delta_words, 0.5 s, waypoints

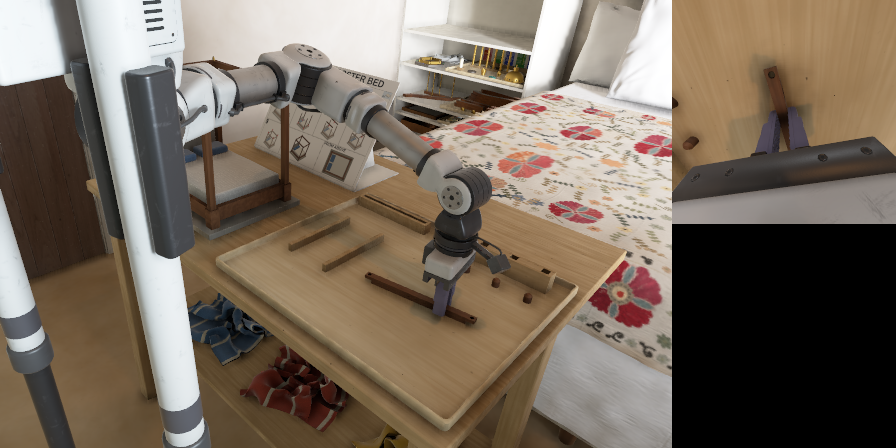R 216 550 702, 0 100 0, -57 0 -82, 13. Base. Camera 571, 2 49 87, 100 -5 0

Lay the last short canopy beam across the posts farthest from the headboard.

R left 75 up 103 away 76 ccw 17 close 7
